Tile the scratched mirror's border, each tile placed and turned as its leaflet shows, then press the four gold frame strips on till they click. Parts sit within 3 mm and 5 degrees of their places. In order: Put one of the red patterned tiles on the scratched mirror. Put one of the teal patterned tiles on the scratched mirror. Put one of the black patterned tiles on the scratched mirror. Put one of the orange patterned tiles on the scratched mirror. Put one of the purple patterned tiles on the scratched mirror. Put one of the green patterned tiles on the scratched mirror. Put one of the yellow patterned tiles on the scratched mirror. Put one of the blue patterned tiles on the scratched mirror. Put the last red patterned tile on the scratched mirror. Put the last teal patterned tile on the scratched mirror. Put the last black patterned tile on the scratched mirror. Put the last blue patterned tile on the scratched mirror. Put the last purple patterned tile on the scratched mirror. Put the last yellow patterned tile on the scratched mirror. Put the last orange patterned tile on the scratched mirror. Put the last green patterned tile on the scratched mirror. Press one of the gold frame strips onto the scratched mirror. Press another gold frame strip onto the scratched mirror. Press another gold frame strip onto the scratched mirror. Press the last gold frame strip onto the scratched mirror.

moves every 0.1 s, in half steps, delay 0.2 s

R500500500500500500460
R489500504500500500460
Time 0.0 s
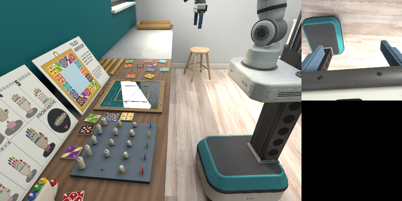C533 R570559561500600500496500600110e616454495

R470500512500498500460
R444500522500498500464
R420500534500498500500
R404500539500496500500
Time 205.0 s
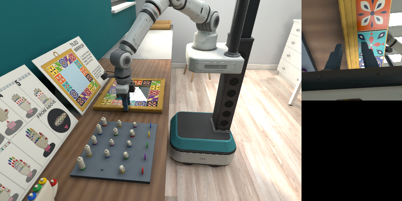C533 R470622426501600500509500600036e521510483

R505418507
R512410514
R524412524
R539430541
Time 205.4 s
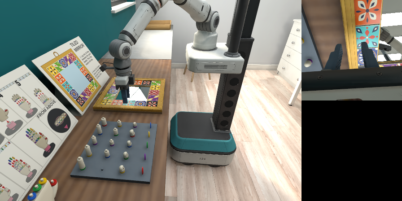C533 R470610427501600500509500600036e523503486

R551454555
R554478560
R553492559
R541498545
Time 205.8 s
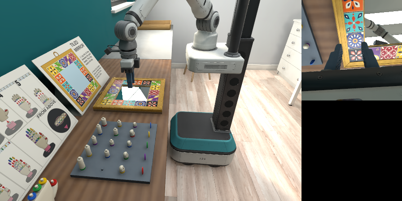C533 R478596435500600500509500600036e530487493

R526500528
R513500513
hold
hold
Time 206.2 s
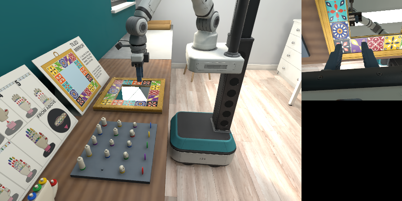C533 R486595444501600500509500600036e535479498

hold
hold
hold
hold
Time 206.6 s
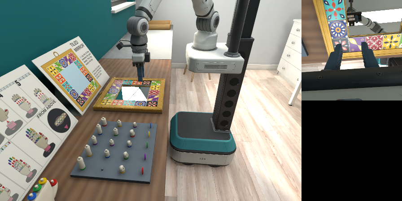C533 R487595445501600500509500600036e535478499

hold
hold
hold
hold
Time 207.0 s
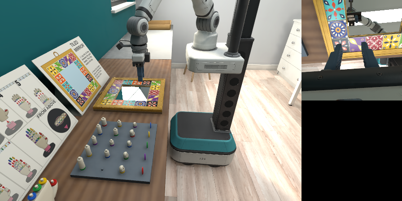C533 R487595445501600500509500600036e535478499

done
